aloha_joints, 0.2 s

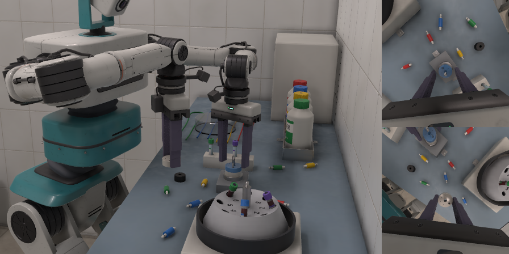R joints 104 33 -89 117 -76 92 -145, 361 -96 143, 0 0 -100, 76 -65 0, 45. L joints 86 34 -82 106 -91 96 154, 428 119 79, 0 0 -100, -99 15 0, 62. Torso joints 297. Base. Camera 960 -1063 589, -47 83 -31, 87 49 1
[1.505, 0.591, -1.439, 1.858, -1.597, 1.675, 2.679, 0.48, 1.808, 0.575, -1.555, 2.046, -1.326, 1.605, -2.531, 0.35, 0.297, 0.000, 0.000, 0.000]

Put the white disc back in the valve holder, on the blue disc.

[1.557, 0.593, -1.399, 1.854, -1.536, 1.729, 2.680, 0.48, 1.808, 0.566, -1.555, 2.038, -1.327, 1.605, -2.529, 0.27, 0.297, 0.000, 0.000, 0.000]
